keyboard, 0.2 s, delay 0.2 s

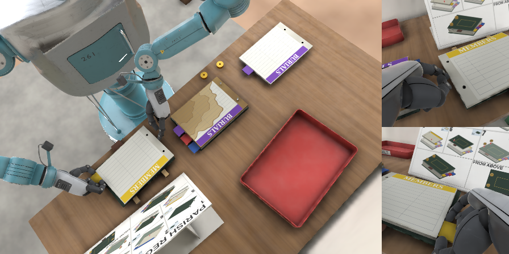R -381 875 156, 41 82 39, 69 -1 -72, 18, tips 15 24 106, 17 69 108, 6 45 62. L -216 860 329, -44 87 -22, -68 -16 71, 0, tips 33 -78 94, 33 -105 123, 5 -40 64. Base. Camera 1711, -10 94 34, 99 10 0

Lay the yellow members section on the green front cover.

R> z14 thumb -1 -5 0 index -1 4 0 middle 0 0 5 L> index -1 0 0
